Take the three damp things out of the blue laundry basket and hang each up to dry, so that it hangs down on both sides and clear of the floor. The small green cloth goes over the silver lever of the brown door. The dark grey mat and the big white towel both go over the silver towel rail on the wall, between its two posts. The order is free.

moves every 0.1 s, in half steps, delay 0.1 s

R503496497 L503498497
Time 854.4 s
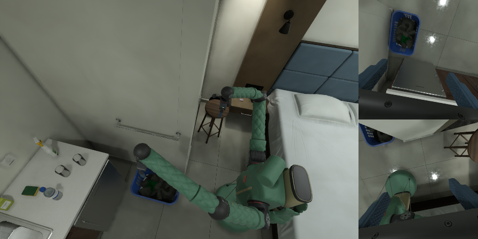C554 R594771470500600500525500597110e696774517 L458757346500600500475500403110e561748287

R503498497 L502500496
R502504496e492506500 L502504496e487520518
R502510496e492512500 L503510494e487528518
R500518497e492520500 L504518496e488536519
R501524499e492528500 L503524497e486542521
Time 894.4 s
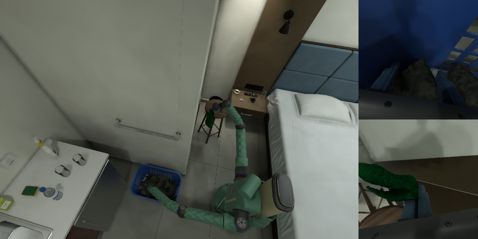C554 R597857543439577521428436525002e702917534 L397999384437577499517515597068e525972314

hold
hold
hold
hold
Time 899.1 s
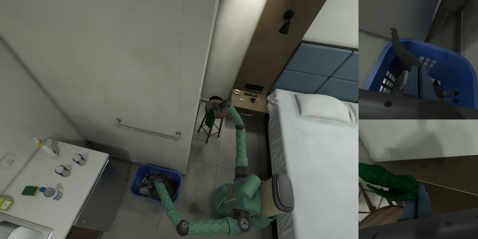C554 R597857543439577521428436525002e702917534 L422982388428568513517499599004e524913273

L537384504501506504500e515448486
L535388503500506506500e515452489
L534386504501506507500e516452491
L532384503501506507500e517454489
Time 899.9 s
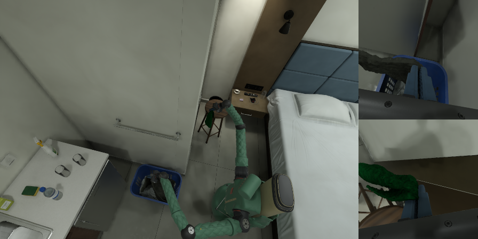C554 R597858543439577521428436525002e702918534 L435935390423561520525500597004e533890265

L517380503504508510500e517466495
L515380502504508510500e517468498
L514380503504508510500e517468501
L513380502504508510500e515470502
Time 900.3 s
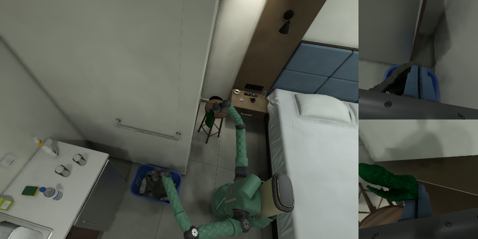C554 R597858543439577521428436525002e702917534 L439911391420555526530499595004e538882262

L511378500505508512500e515470505
L513380502505506512500e514474506
L513378502505506512500e514472509
L513378502504508510500e515472510
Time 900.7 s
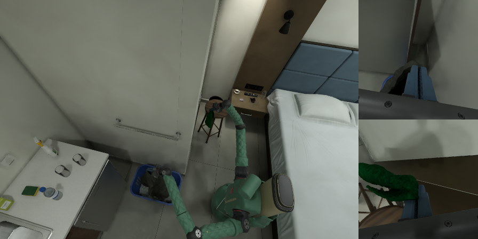C554 R597857543439577521428436525002e702917534 L441886392418548531534499594004e542874262

L514380501504508510500e515474513
L514378501505508512500e514476515
L515378502505508512500e514476517
L514382501505508512500e511478520
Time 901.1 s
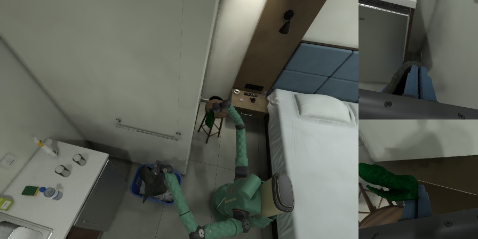C554 R597857543439577521428436525002e702917534 L443861393417541537539498592004e547868263

L513380502505508512500e512478524
L513378499504506513500
L514378501502506511500
L514380501504508510500
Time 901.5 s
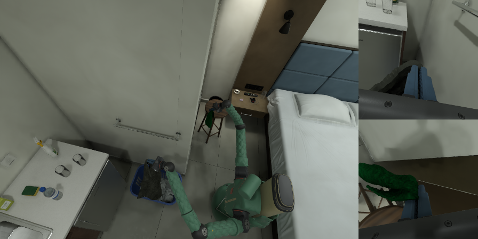C554 R597857543439577521428436525002e702917534 L446837393416534542544499590004e550862268

L514382501505508512500
L513398499505506512500
L510424499505504509500e509484530
L504456499503502506500
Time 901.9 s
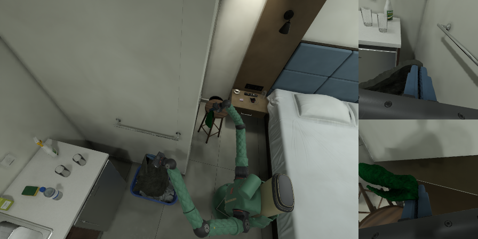C554 R597857543439577521428436525002e702917534 L448815394416528546548500588004e553857273

L504478499
hold
L502496496
hold
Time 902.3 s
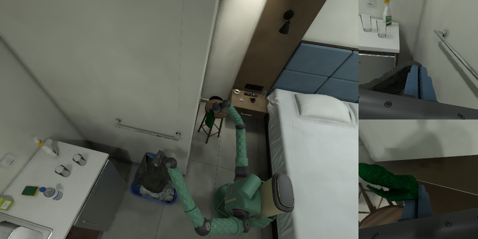C554 R597858543439577521428436525002e702917534 L448812394416526547548500588004e554857273

hold
hold
hold
hold
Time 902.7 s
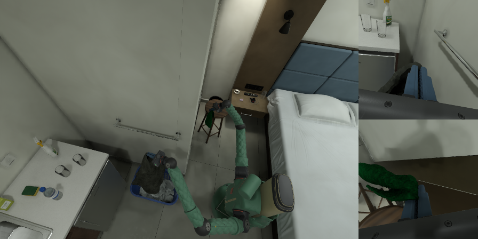C554 R597857543439577521428436525002e702917534 L448812394416526547548500588004e554857273

hold
hold
hold
hold
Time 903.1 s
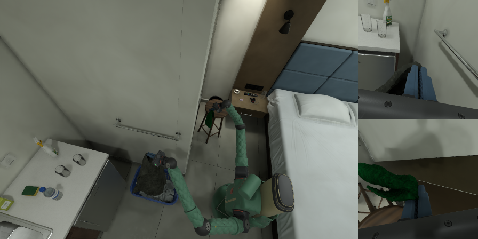C554 R597857543439577521428436525002e702917534 L448812394416526547548500588004e554857273

hold
hold
hold
hold
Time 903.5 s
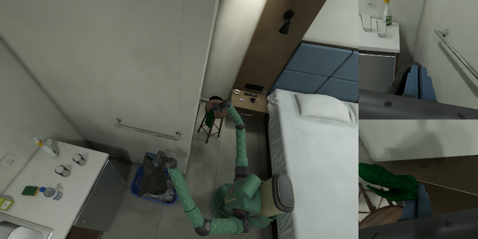C554 R597857543439577521428436525002e702917534 L448812394416526547548500588004e554857273

hold
hold
hold
hold
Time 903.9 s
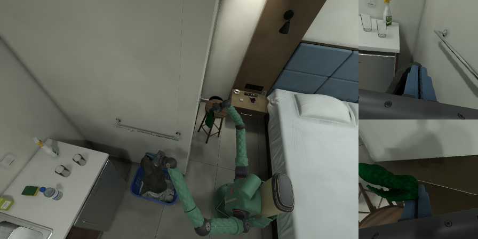C554 R597857543439577521428436525002e702917534 L448812394415526547548500588004e554857273

hold
hold
hold
hold
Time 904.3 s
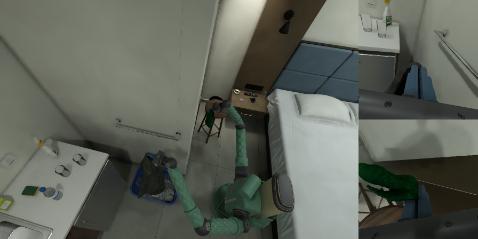C554 R597857543439577521428436525002e702917534 L448812394415526547548500588004e554857273

hold
hold
hold
hold
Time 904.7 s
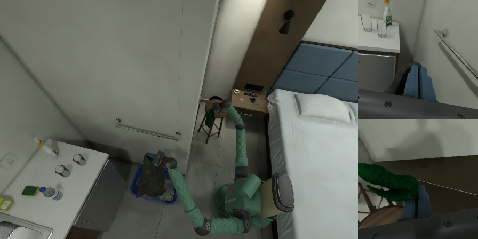C554 R597857543439577521428436525002e702917534 L448812394416526547548500588004e554857273

hold
hold
hold
hold
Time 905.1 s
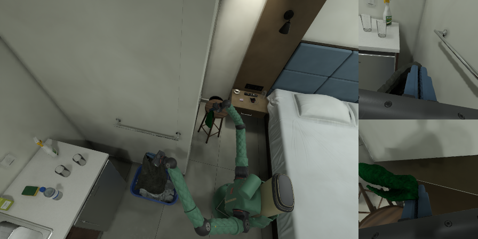C554 R597857543439577521428436525002e702917534 L448812394416526547548500588004e554857273

hold
hold
hold
hold
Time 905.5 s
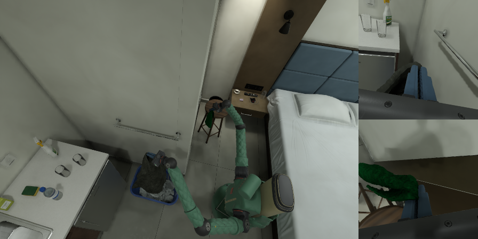C554 R597857543439577521428436525002e702917534 L448812394416526547548500588004e554857273

hold
hold
hold
hold
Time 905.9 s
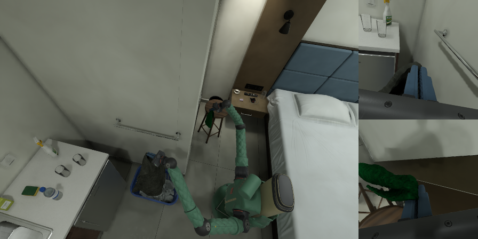C554 R597857543439577521428436525002e702917534 L448812394416526547548500588004e554857273

hold
hold
hold
hold
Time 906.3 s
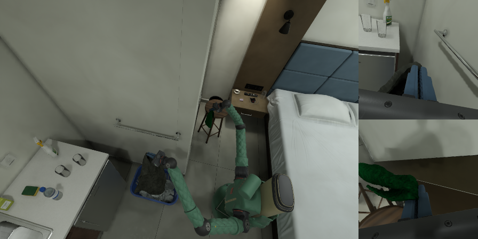C554 R597857543439577521428436525002e702917534 L448812394416526547548500588004e554857273

hold
hold
hold
hold
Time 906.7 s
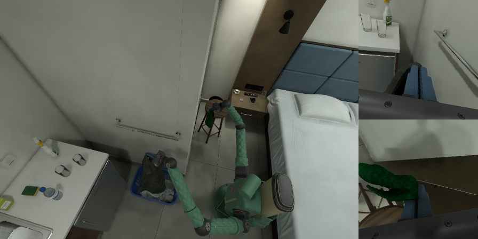C554 R597857543439577521428436525002e702917534 L448812394416526547548500588004e554857273

hold
hold
hold
hold
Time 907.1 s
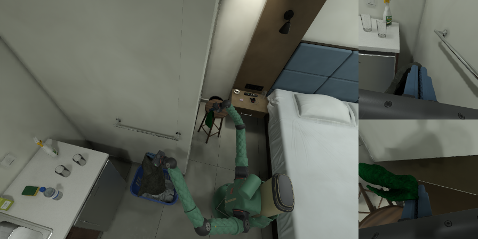C554 R597857543439577521428436525002e702917534 L448812394416526547548500588004e554857273

hold
hold
hold
hold
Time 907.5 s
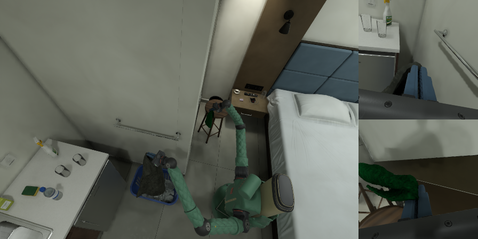C554 R597857543439577521428436525002e702917534 L448812394416526547548500588004e554857273

hold
hold
hold
hold
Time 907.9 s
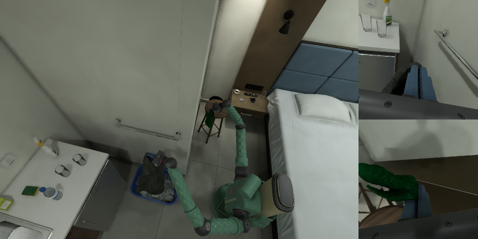C554 R597857543439577521428436525002e702917534 L448812394416526547548500588004e554857273

hold
hold
hold
R500494497 L503492497
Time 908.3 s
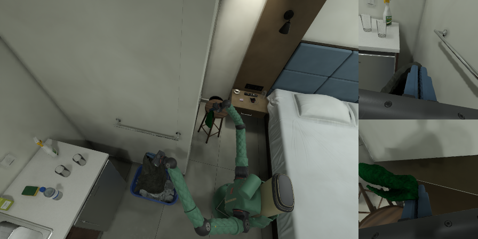C554 R597857543439577521428436525002e702917534 L448812394416526547548500588004e554857273

R500490497e497494500 L503488497e493500510
R503484497e499488501 L503480497e493494510
R503476497e499482501 L503474497e493486510
R503470497e499476501 L503468497e493480510
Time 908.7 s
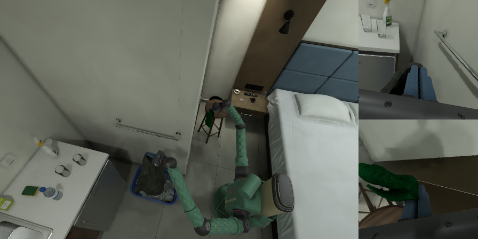C554 R597856543439577521428436525002e702915534 L448810394416526547548500588004e554854273

R501464499e497468500 L503462497e494474508
R501458499e499464501 L504456496e495466510
R502452496e497458500 L503448497e495464513
R502446496e494454500 L503444497e495462515
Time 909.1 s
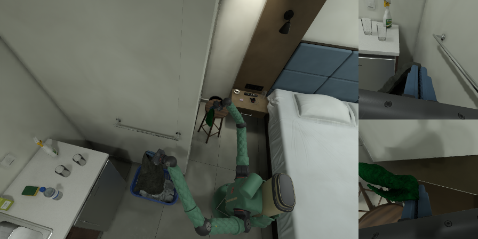C554 R597848543439577521428436525002e702907534 L448802394416526547548500588004e554846274

R501442499e493452498 L503442497e494462517
R501448499e494454500 L502444496e494462514
R503452497e497458500 L502450496e494462511
R500452497e499458501 L503452497e494462511
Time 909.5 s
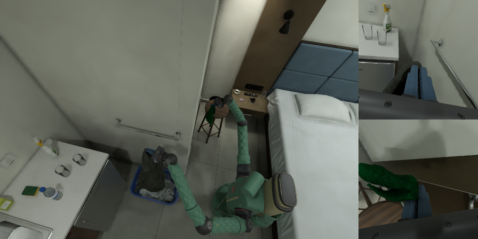C554 R597837543439577521428436525002e701897534 L448792394416526547548500588004e554837274

R502454496e497460500 L504452496e494464511
R502454496e497460500 L502452496e492464512
R503454497e497458500 L503450497e492464512
R501454499e499460501 L503452497e494462511
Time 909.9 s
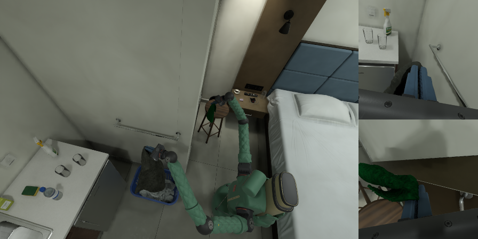C554 R597828543439577521428436525002e701887534 L448783394416526547548500588004e554828274

R503454497e497460500 L503452497e494464511
R503454497e497460500 L503452497e494464511
R502452496e497458500 L503450497e492464512
R500450497e497456500 L504448496e492462512
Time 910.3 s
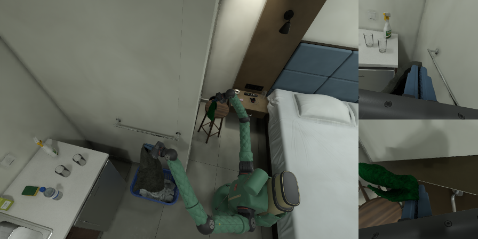C554 R597819543439577521428436525002e701878534 L448773394416526547548500588004e554818274

R501452499e497458500 L503452494e494462511
R503454497e497460500 L502452496e494464511
R503458497e499462501 L503454497e492466512
R502454496e497458500 L503450497e494464514
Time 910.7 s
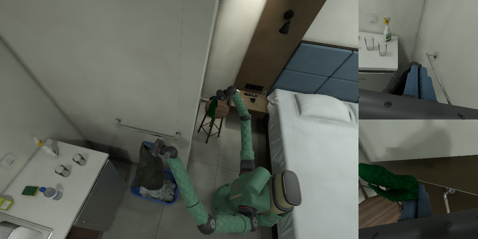C554 R597810543439577521428436525002e701869534 L448764394416526547548500588004e554809274

R502452496e496456501 L503450497e494462514
R503454497e497460500 L504452496e492464512
R501452499e497458500 L504452496e492464512
R501454499e497458500 L502452496e494464514
